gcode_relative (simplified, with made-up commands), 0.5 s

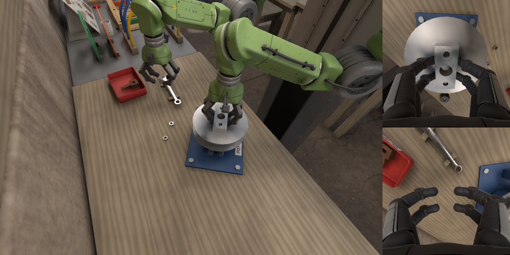R 459 -216 952, 0 0 -100, -70 71 0, 27, tips 18 -21 131, 18 21 130, -18 21 130, -18 -21 131. L 363 30 946, 1 1 -100, 78 -62 0, 35, tips 18 25 146, 18 -26 146, -18 -26 146, -18 25 146. Base. Camera 635 324 1416, -29 -52 -80, -87 49 0

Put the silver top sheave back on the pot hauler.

T1 G91 G1 X0.0 Y0.0 Z0.0 A0.0 B0.0 C0.0 S27.3
T2 G91 G1 X0.3 Y0.3 Z-12.6 A0.0 B0.0 C0.0 S19.9
